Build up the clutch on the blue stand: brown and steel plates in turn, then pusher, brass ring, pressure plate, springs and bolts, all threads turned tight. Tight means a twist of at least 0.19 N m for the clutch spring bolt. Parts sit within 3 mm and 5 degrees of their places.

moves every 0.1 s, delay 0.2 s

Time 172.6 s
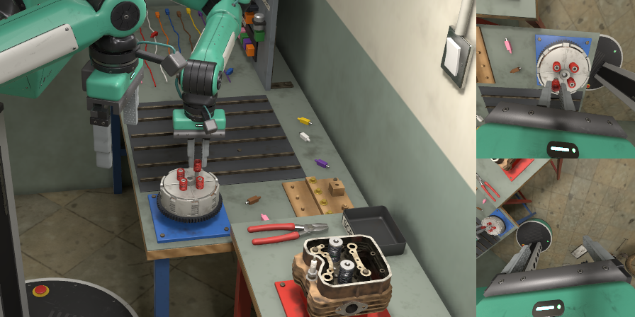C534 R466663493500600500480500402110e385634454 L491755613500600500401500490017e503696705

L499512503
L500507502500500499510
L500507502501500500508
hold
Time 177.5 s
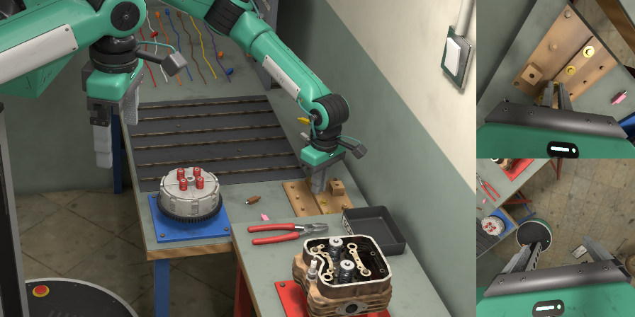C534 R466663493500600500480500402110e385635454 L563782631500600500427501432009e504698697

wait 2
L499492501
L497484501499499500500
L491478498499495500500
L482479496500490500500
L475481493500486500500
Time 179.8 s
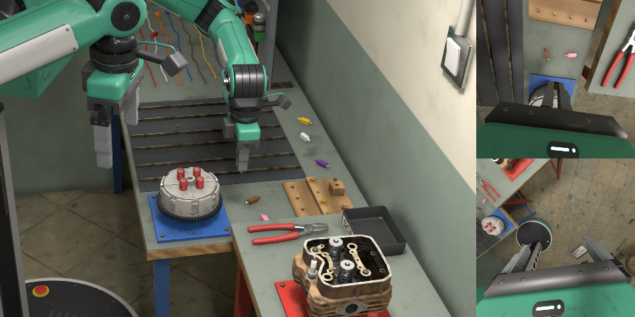C534 R466663493500600500480500402110e385634454 L514755613501600500522500403009e497705704

L468492491500481500500
L467494490500481501500e496510487
L467495490500481500500e502502487
L467496490500481500500e500504486
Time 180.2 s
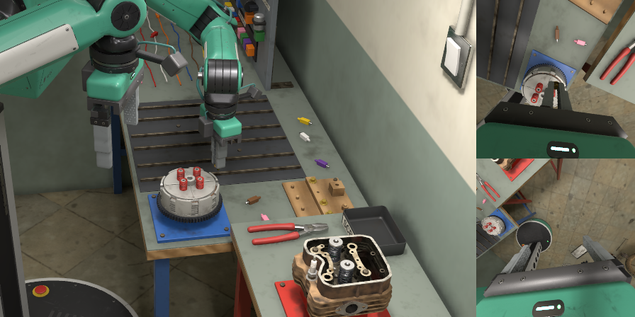C534 R466663493500600500480500402110e385634454 L501751608500600500549500413009e495711700

L469498491500482501500
L477501494500488501500
L487504497500493500500
L495504499
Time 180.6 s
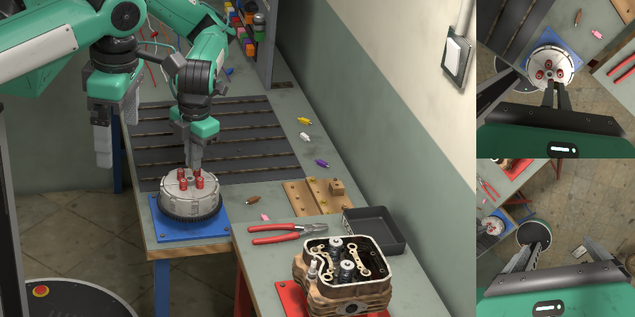C534 R466663493500600500480500402110e385634454 L488750603500600500571500430009e494714694

L498503501
hold
hold
L499500501
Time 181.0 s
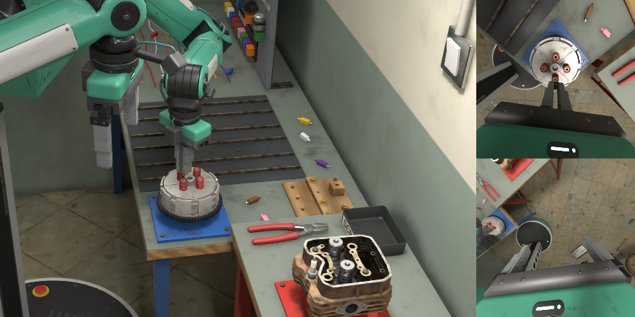C534 R466663493500600500480500402110e385634454 L484751602500600500575500434009e492716692

hold
hold
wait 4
L499502501
L499505501
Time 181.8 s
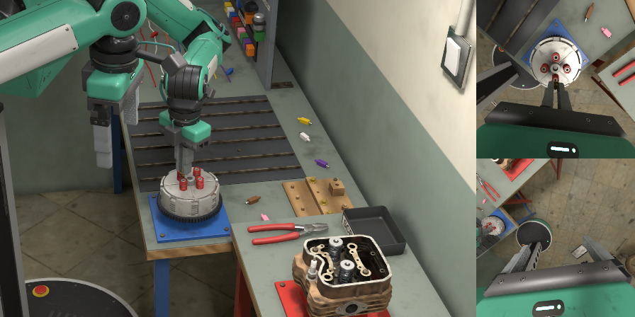C534 R466663493500600500480500402110e385634454 L484752602500600500575500434009e492716692

L499506502
L499505502499500500500
L499505501
L499505501
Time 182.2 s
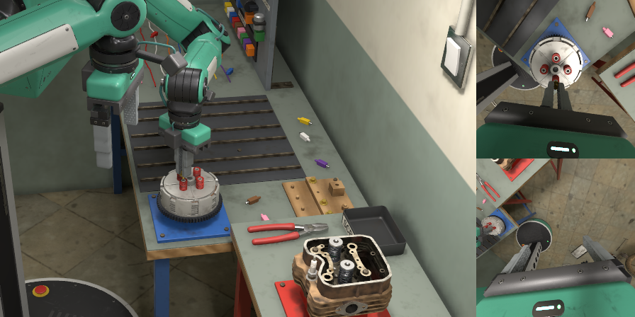C534 R466663493500600500480500402110e385634454 L484754602500600500575500434009e491717693

L499503501
hold
hold
L499501501
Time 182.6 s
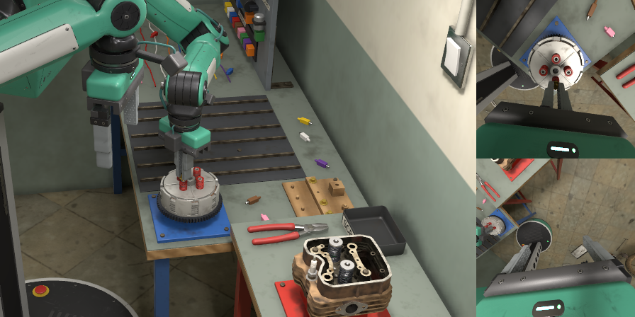C534 R466663493500600500480500402110e385634454 L484756602500600500575500434009e490717694

L499503501500503500500
L499503501500522500500
L499500500500542500500
L499500500500552499500
L499500500499554499500
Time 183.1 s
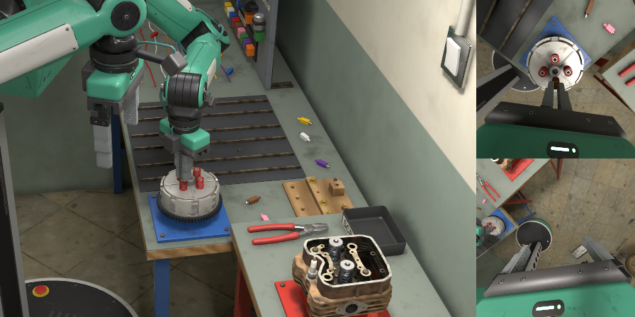C534 R466663493500600500480500402110e385634454 L484757602500600500566500425009e492716694

L499500500499555499500
L499500500499555500500
L499500500499554500500e517475497
L499500500499554499500
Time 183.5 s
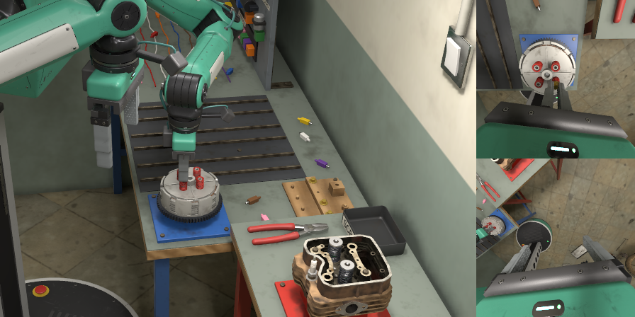C534 R466663493500600500480500402110e385634454 L484757603500600500493500400009e499707694

L499500500499555499500
L499500500499554500500
L499500500499554500500
L499500500499554499500
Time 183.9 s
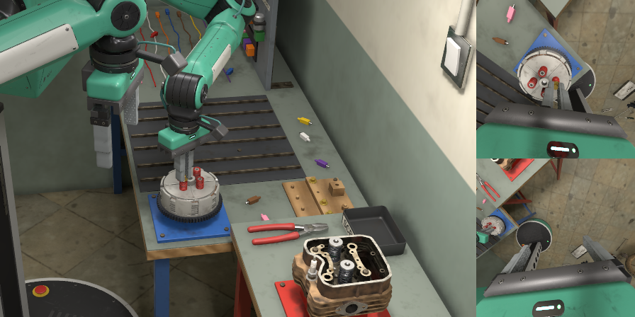C534 R466663493500600500480500402110e385634454 L484757603500600500423500436009e506696692

L499500500499554499500
L499500500499554500500
L499500500499554500500e509477490
L498500500499555500500
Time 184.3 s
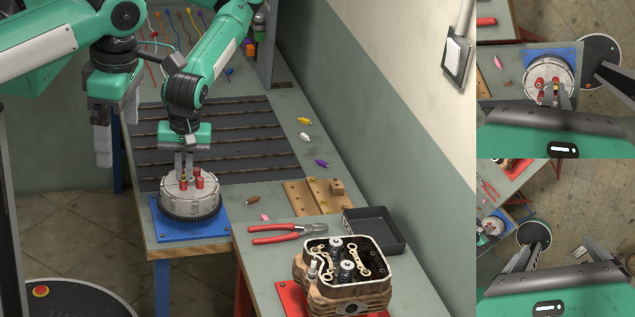C534 R466663493500600500480500402110e385634454 L484757603500600500401500511009e511687690

L498500500499554499500
L498500500499555499500
L498500500500555500500
L498500500500555500500
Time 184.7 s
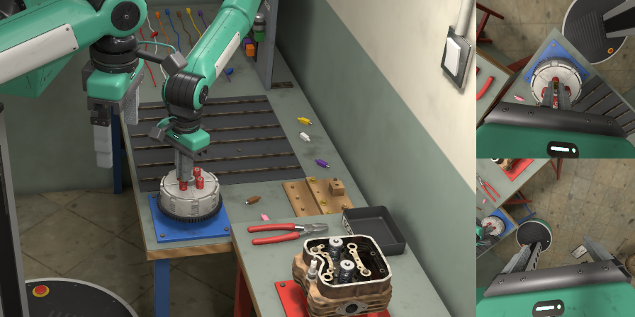C534 R466663493500600500480500402110e385634454 L484757603500600500439500579009e514678687

L498500500499554500500
L498500500499554500500e505478488
L498500500499555499500
L498500500499554499500
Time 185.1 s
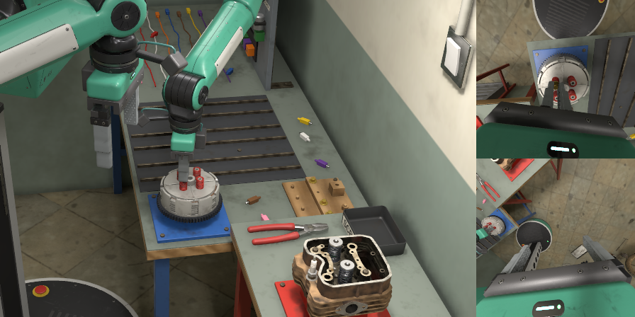C534 R466663493500600500480500402110e385634454 L485757603500600500514500599009e517670683

L498500500499554500500
L498500500500551500500
L498500500500532500500
L498500500499512500500
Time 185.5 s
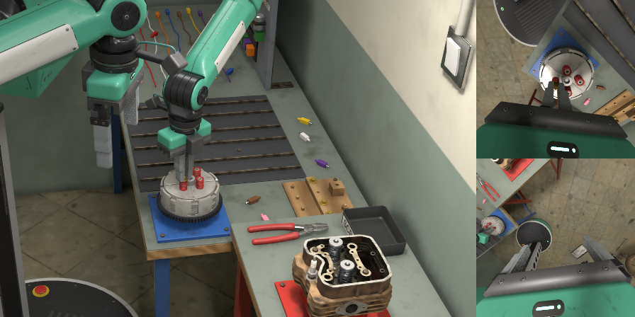C534 R466663493500600500480500402110e385634454 L485757602500600500581500558009e519661678

hold
hold
L498498500500500500514
L498497500500496500500
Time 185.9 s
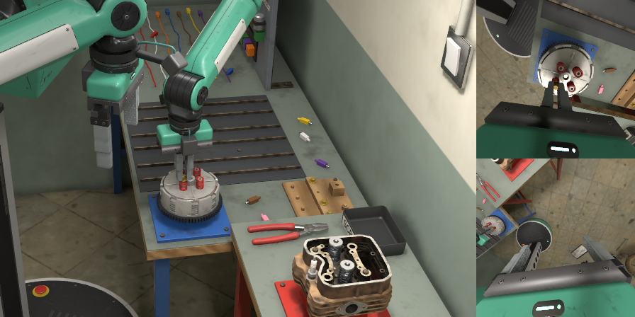C534 R466663493500600500480500402110e385634454 L485757602500600500595500532009e519658677

L498497500499477500500
L499498501499457500500
L500499502500447500500
L500500502500446501500
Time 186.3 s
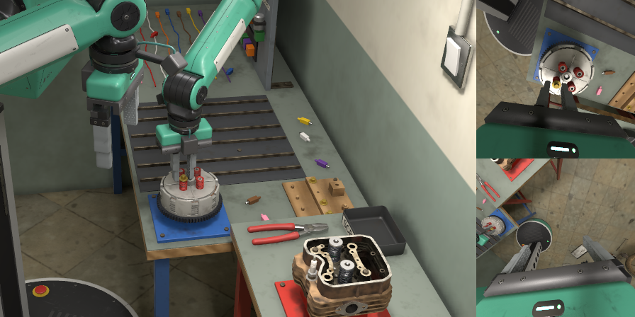C534 R466663493500600500480500402110e385634454 L484756602500600500590500545023e519659677

L500500501500446501500
L499499501500446500500e496518508
L499499501500446500500
L499500501500446500500
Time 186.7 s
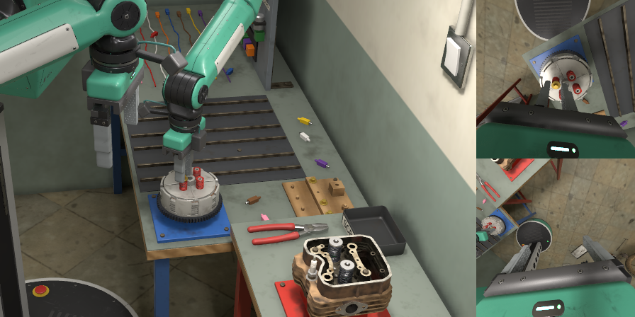C534 R466663493500600500480500402110e385634454 L484756602500600500531500595023e517668682

L500500501500445500500
L499499501500445500500
L499499501500445500500e494518507
L499499501500446500500
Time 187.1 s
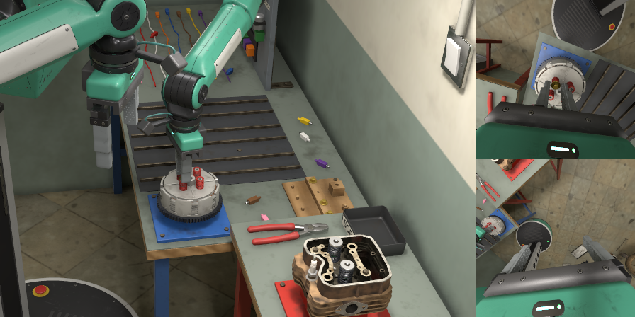C534 R466663493500600500480500402110e385634454 L484756602500600500453500588023e515676686

L499500501500447500500
L500500501500446500500
L500499501500445500500
L499499501500446500500
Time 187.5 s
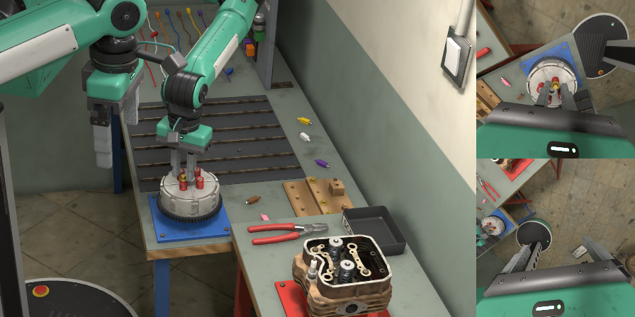C534 R466663493500600500480500402110e385634454 L484756602500600500404500528023e512684689

L499500501499446500500
L499500501499445500500e489520504
L499499501500446501500
L500499501500446501500
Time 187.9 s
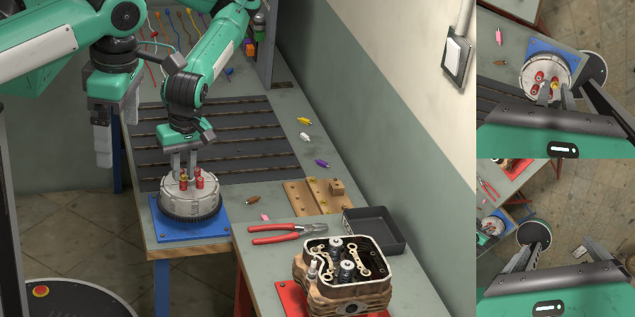C534 R466663493500600500480500402110e385634454 L484756602500600500414500450023e507694692

L500500501500446500500
L499500501501446500500
L499499501500445500500
L499499501500446500500
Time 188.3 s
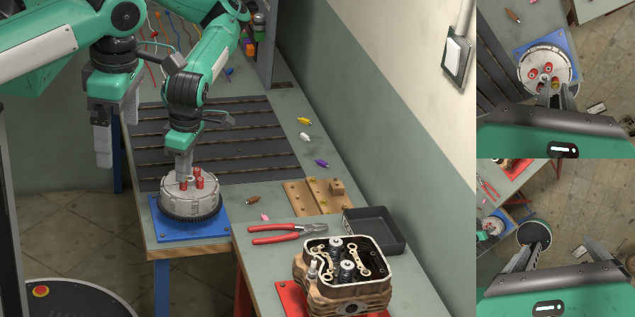C534 R466663493500600500480500402110e385634454 L484756602500600499476499403023e502703694

L499500502500446501500
L499500501500449501494e484519499
L500500501500468500500
L500501501
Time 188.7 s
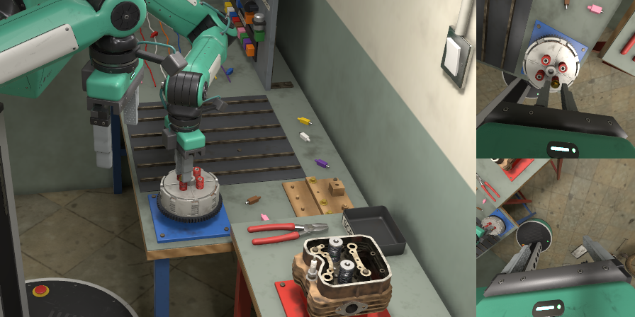C534 R466663493500600500480500402110e385634454 L484756602500600499554500416023e494713694

hold
hold
L499499501500500500500
L499499501500500500483
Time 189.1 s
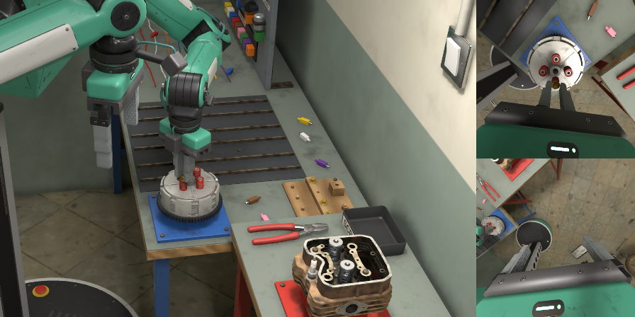C534 R466663493500600500480500402110e385634454 L484756602500600499575500434017e492716694

hold
hold
hold
L500499501500512499500
L500499501500533499500
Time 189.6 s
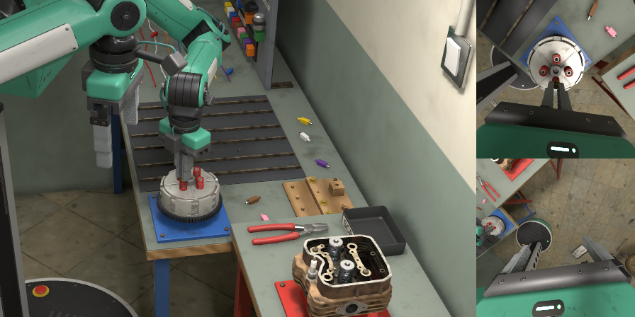C534 R466663493500600500480500402110e385634454 L484756602500600500575500434009e492716694

L500499501500548499500
L499499500500554499500
L500499500499555499500
L499499500499555499500
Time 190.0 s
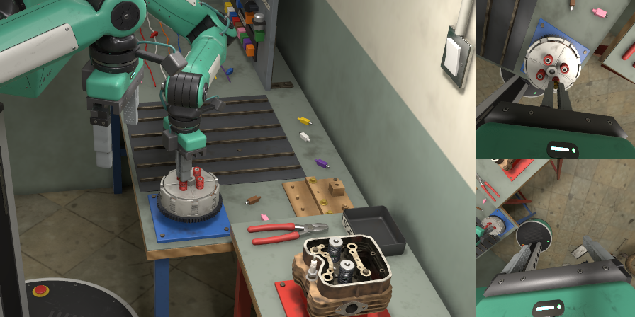C534 R466663493500600500480500402110e385634454 L484756602500600500543500410009e496711694

L499499500499555499500
L499499500499554499500
L499499500499554499500e515475496
L499499500499555500500
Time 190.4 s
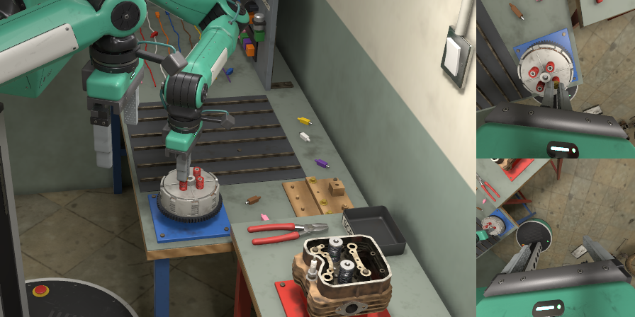C534 R466663493500600500480500402110e385634454 L484756603500600500464500407009e503702693

L499499500499555500500
L499499500499555499500
L499499500499555499500
L499499499499554500500
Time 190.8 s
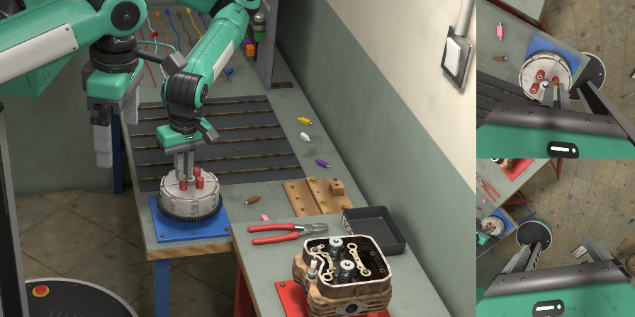C534 R466663493500600500480500402110e385634454 L484756603500600500408500461009e509692691

L499499499500554500500
L498499499499555499500e509477491
L498499500499555500500
L498499500499554500500
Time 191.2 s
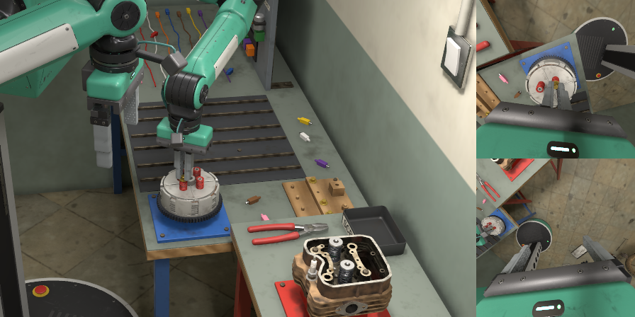C534 R466663493500600500480500402110e385634454 L484756603500600500408500539009e513683689

L498499500499555500500
L498499500500554500500
L498499500499555499500
L498499500499555500500
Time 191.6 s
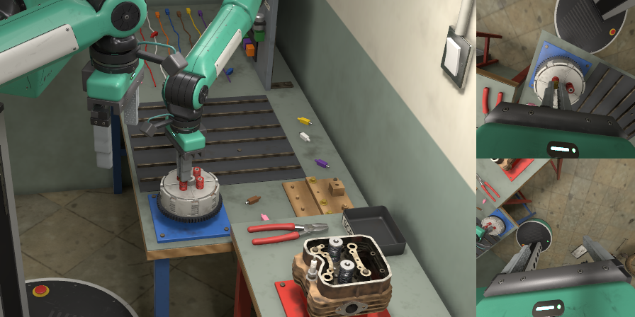C534 R466663493500600500480500402110e385634454 L485756603500600500465500594009e516674685

L498499500500554500500e505478488
L498499500500555500500
L498499500500554499500
L498499500499554499500
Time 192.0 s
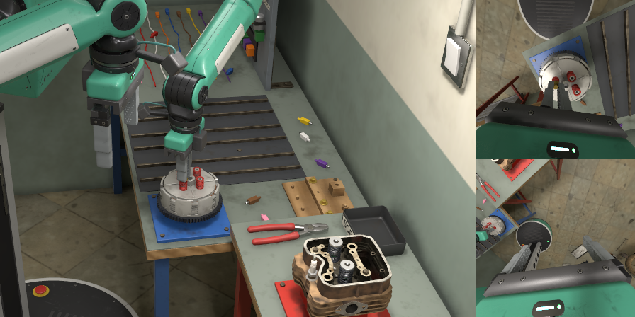C534 R466663493500600500480500402110e385634454 L485756602500600500544500590009e518665681

L498499500499543500500
L498499501500521500500
hold
hold
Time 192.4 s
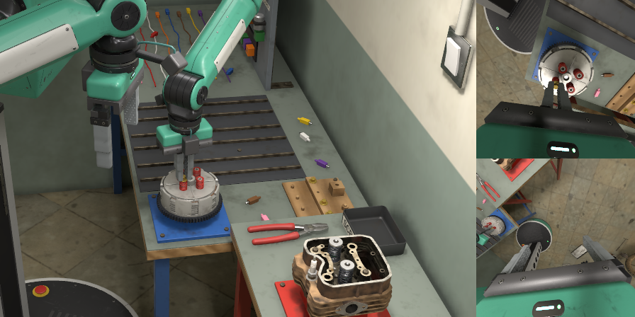C534 R466663493500600500480500402110e385634454 L485757602500600500593500537009e519658677

L498499501500500500514
hold
L498498500
hold
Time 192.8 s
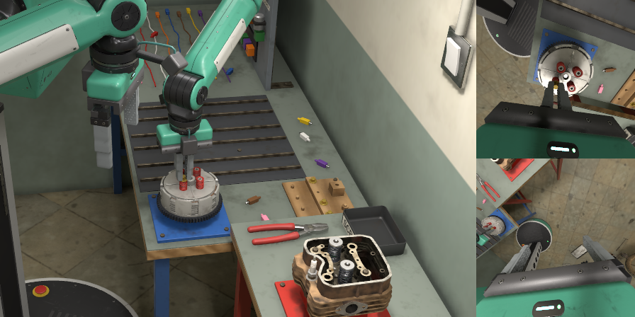C534 R466663493500600500480500402110e385634454 L485757602500600500595500532009e519658676

L500499501500496500500
L500500502500477500500
L499500502500457500500
L499499502500448501500e498516510
